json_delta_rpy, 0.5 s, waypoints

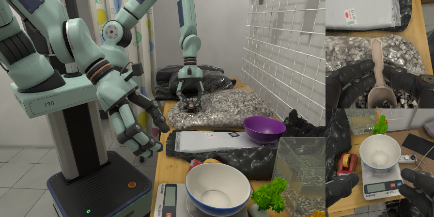R 703 -73 216, 55 34 -77, 52 -85 0, 70, tips 0 -47 177, 15 45 178, -15 45 178. L 426 362 93, 24 -24 -94, -74 -67 -1, 10, tips 0 16 176, 15 -18 177, -15 -17 178. Camera 1035 -335 465, -70 60 -39, 66 75 -5

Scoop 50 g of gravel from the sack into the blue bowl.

{"right": {"position": {"x": 0.2, "y": 0.2, "z": -0.1}, "thumb": {"thumb_x": 0.0, "thumb_y": 0.2, "thumb_z": 0.0}, "index": {"index_x": 0.0, "index_y": 0.3, "index_z": 0.0}, "middle": {"middle_x": 0.0, "middle_y": 0.3, "middle_z": 0.0}}, "left": {"position": {"x": 4.2, "y": -4.2, "z": 0.1}, "rotation": {"roll": 5.6, "pitch": 5.8, "yaw": 0.1}, "grip": 0.00, "thumb": {"thumb_x": 0.0, "thumb_y": -27.3, "thumb_z": -14.6}, "index": {"index_x": 0.0, "index_y": 22.0, "index_z": -9.3}, "middle": {"middle_x": 0.0, "middle_y": 24.1, "middle_z": -11.1}}}
